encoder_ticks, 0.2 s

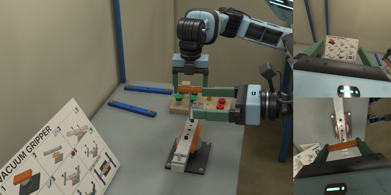R joints 133 5 -86 73 -75 101 -16, 509 18 282, 0 -2 -100, -100 7 0, 83. L joints 23 80 39 138 56 -53 -140, 472 370 437, 98 -16 -8, -16 -98 -9, 110. Torso joints 414. Base. Camera 487 1050 825, 14 -86 -48, -99 -14 -5
3564,2105,1070,2883,1191,3198,1867,83,2310,2954,2492,3623,2684,1441,451,110,414,0,0,2048

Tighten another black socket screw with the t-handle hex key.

3555,2117,1090,2894,1181,3218,1567,73,2310,2955,2493,3622,2685,1441,451,110,414,0,0,2048
